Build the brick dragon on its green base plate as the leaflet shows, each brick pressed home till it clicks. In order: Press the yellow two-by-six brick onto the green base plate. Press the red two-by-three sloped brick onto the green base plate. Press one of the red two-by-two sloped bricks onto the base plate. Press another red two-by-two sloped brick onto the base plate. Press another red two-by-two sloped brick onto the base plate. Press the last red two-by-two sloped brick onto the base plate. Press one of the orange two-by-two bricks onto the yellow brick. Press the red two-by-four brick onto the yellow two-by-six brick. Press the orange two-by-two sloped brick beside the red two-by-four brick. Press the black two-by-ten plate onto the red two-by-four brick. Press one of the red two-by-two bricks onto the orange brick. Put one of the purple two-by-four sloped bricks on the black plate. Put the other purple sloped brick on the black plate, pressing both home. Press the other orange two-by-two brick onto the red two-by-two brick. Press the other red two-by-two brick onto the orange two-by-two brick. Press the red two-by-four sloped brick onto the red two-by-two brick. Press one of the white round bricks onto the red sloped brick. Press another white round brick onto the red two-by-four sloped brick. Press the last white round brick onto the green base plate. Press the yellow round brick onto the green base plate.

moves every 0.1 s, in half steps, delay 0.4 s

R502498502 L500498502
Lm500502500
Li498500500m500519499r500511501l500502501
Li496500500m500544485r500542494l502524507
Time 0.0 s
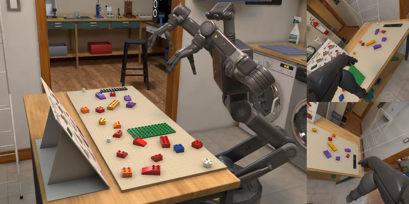C521 R516592697500600500400500497096t515488623i521606624m504606625r487607622l472604602e543557777 L539602615500600500600500503096t515512623i521394624m504394625r487393622l472396602e613595572

R501498504 L503496504i495500500m502554462r502563467l506554496
Lm502539457r503549448l507560468
Li498500500m502516470l505537455
Ll501510466
Lm500501494
Lm500500496r500500498l500498495
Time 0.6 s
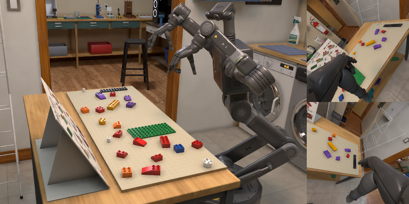C521 R516592697500600500400500497096t515488623i521606624m504606625r487607622l472604602e543557776 L539602615500600500600500503076t515512623i517395624m505448598r489451601l476439605e613595572

Rm500498500 Lm500500497r500499496l501499497
Ri498500500m500481499r500489501l500498501
Ri496500500m500456485r500458494l502476507 Lr500500498l500500499
Ri495500500m502446462r502437467l506446496 Lr500500499
Rm502461457r503451448l507440468
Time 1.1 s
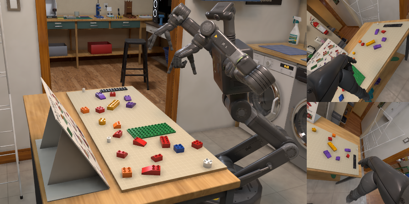C521 R516592697500600500400500497096t515488623i521606624m504606625r487607622l472604602e543557777 L539602615500600500600500503072t515512623i515394624m506456575r490460569l478461561e613595572

Ri498500500m502484470l505463455
Rl501490466
Rm500499494
Rm500500496r500500498l500502495
Rm500500497r500501496l501501497 B502502503
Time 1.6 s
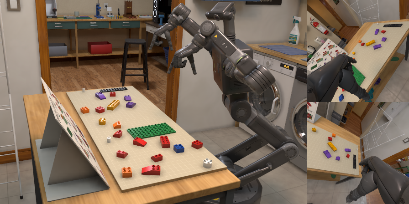C521 R516592697500600500400500497071t515488623i516604624m506544581r490540574l479538576e543557777 L539602615500600500600500503072t515512623i515394624m506456574r490460566l479461560e613595572

Rr500501496 B507509512
Rr500500498l500500499 B514518523
Rr500500499 B520527535
B526535545
B531542553
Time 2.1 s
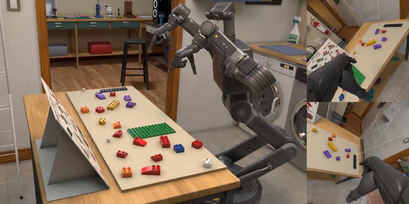C521 R516592695500600500400500496072t515488623i515606624m506544575r490540567l479539560e541557774 L540601614500600500600500504072t515512623i515394624m506456574r490460566l479461560e614595570

B535548560
L500500498 B536552565
B538554568
B538554567
B537554567
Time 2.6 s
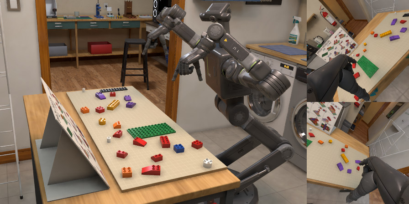C521 R506592655500600500402500479072t515488623i515606624m506544574r490540566l479539560e518557738 L544602579500600500598500522072t515512623i515394624m506456574r490460566l479461560e625595550

B535551564
B533545558
B529539551
B523532541
B517524530
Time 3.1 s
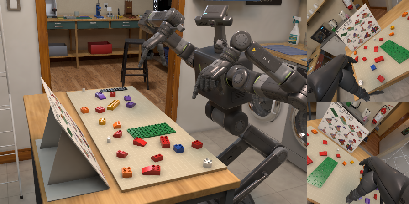C521 R506593596500600501411500455072t515488623i515606624m506544574r490540566l479539560e497557680 L562602532500600501589500545072t515512623i515394624m506456574r490460566l479461560e648595524

B511515519
B505506508
hold
hold
hold
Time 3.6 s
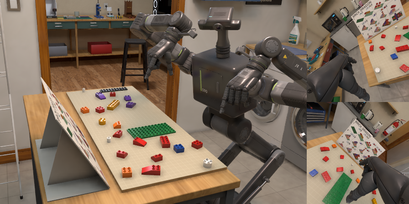C521 R513592565500600501418500443072t515488623i515606624m506544574r490540566l479539560e492557650 L576602509500600500582500557072t515512623i515394624m506456574r490460566l479461560e662594514

hold
hold
hold
hold
hold
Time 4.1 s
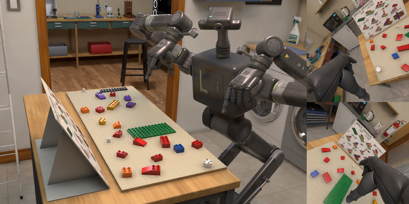C521 R513592565500600500418500443072t515488623i515606624m506544574r490540566l479539560e492557646 L577602509500600500582500557072t515512623i515394624m506456574r490460566l479461560e663594513

hold
hold
hold
hold
L498500502
